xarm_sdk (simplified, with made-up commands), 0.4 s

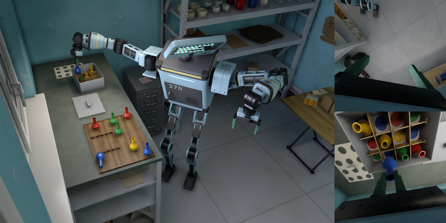R 77 -870 179, 16 -14 -98, 64 77 0, 21. L 378 456 262, 0 0 -100, 0 100 0, 110. Base. Camera 1674 485 1376, -72 -27 -64, -38 93 3
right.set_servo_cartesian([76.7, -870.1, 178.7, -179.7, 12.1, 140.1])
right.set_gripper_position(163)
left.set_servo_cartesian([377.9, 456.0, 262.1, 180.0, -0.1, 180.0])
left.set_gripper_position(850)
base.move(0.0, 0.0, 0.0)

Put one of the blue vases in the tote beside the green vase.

right.set_servo_cartesian([76.9, -870.1, 109.8, -179.8, 12.2, 140.1])
right.set_gripper_position(0)
left.set_servo_cartesian([377.9, 455.8, 261.9, 180.0, 0.0, 180.0])
base.move(0.1, -0.1, 0.0)
